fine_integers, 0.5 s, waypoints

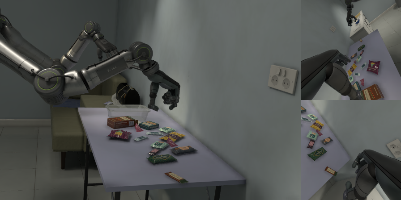R 796 -535 298, 6 -17 -98, 95 30 0, 32, tips 19 21 131, 19 90 132, 7 52 89, -12 48 78, -26 46 71. L 695 170 360, 22 2 -97, -43 90 -9, 114, tips 18 13 147, 25 -124 148, 5 -124 149, -15 -125 145, -33 -123 122. Camera 357 -1719 613, 30 93 -21, 95 -29 9
79605,-53484,29817,17668,24097,-1592,3214,1879,2114,13079,1894,9028,13222,722,5187,8853,-1187,4804,7834,-2565,4634,7122,69534,17040,35998,-6661,28413,-534,11420,1791,1259,14701,2508,-12408,14843,479,-12450,14910,-1493,-12534,14463,-3343,-12296,12238

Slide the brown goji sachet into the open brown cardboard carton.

88745,-50976,29481,15907,24400,-2075,3262,1875,2073,13089,1893,9052,13233,724,5188,8876,-1190,4817,7820,-2535,4635,7140,71753,11479,38039,-406,28462,-740,11420,1789,1258,14702,2509,-12407,14843,479,-12448,14911,-1495,-12534,14463,-3344,-12295,12239
